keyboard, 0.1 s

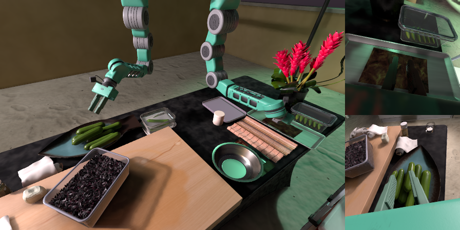R -363 466 656, -42 59 -69, -86 -1 51, 32. L 628 582 764, 67 59 45, 55 1 -84, 21. Base. Camera 1388, 0 59 81, 100 -1 0

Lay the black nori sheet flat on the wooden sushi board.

L> d1 f8
